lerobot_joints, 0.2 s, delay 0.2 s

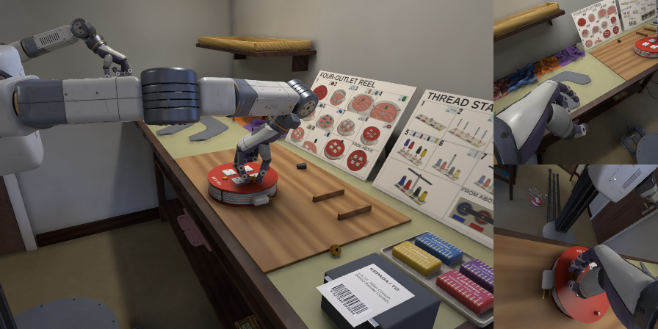R joints 96 38 -109 49 129 -108 -133, 573 -339 872, 0 -1 -100, -82 57 0, 14, tips 14 31 124, 24 60 126, 6 61 125, -10 40 61, -21 39 56. L joints 70 96 -49 116 114 -68 16, 422 360 1030, -10 -36 -93, -97 23 2, 27, tips 15 -14 124, 21 -77 125, 6 -34 76, -9 -32 67, -20 -34 61. Torso joints 587. Base. Camera 162 -966 1225, 49 78 -39, 85 -53 0
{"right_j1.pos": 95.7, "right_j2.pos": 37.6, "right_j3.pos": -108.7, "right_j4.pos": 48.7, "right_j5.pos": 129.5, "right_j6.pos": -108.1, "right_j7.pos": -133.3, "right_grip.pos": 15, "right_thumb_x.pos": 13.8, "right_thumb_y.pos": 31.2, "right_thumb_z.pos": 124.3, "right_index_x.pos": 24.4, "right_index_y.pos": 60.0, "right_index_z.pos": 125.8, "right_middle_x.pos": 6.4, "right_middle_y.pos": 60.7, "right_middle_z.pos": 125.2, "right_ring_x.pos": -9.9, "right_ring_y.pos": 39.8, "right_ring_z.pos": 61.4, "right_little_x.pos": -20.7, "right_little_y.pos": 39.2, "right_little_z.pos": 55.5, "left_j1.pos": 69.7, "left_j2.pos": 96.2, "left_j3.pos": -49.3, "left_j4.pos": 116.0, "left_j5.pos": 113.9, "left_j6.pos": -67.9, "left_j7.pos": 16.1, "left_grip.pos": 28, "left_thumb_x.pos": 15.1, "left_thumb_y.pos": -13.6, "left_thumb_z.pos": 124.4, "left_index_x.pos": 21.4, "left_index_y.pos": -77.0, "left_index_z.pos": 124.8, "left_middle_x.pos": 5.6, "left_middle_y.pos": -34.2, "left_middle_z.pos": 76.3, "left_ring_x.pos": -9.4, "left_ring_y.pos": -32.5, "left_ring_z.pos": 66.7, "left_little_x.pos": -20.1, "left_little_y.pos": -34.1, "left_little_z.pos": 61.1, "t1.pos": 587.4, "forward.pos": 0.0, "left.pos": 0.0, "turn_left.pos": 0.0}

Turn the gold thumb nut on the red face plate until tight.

{"right_j1.pos": 98.2, "right_j2.pos": 55.5, "right_j3.pos": -107.6, "right_j4.pos": 69.8, "right_j5.pos": 135.5, "right_j6.pos": -76.2, "right_j7.pos": -85.5, "right_grip.pos": 0, "right_thumb_x.pos": 16.8, "right_thumb_y.pos": 45.2, "right_thumb_z.pos": 120.3, "right_index_x.pos": 22.0, "right_index_y.pos": 51.0, "right_index_z.pos": 122.9, "right_middle_x.pos": 5.4, "right_middle_y.pos": 53.7, "right_middle_z.pos": 122.2, "right_ring_x.pos": -9.8, "right_ring_y.pos": 40.7, "right_ring_z.pos": 56.9, "right_little_x.pos": -21.2, "right_little_y.pos": 40.4, "right_little_z.pos": 52.4, "left_j1.pos": 69.7, "left_j2.pos": 96.1, "left_j3.pos": -49.3, "left_j4.pos": 115.9, "left_j5.pos": 113.9, "left_j6.pos": -67.9, "left_j7.pos": 16.1, "left_grip.pos": 28, "left_thumb_x.pos": 15.3, "left_thumb_y.pos": -13.6, "left_thumb_z.pos": 124.4, "left_index_x.pos": 21.4, "left_index_y.pos": -76.8, "left_index_z.pos": 124.8, "left_middle_x.pos": 5.6, "left_middle_y.pos": -33.9, "left_middle_z.pos": 76.5, "left_ring_x.pos": -8.9, "left_ring_y.pos": -32.3, "left_ring_z.pos": 67.2, "left_little_x.pos": -18.8, "left_little_y.pos": -33.8, "left_little_z.pos": 61.7, "t1.pos": 587.5, "forward.pos": 0.0, "left.pos": 0.0, "turn_left.pos": 0.0}
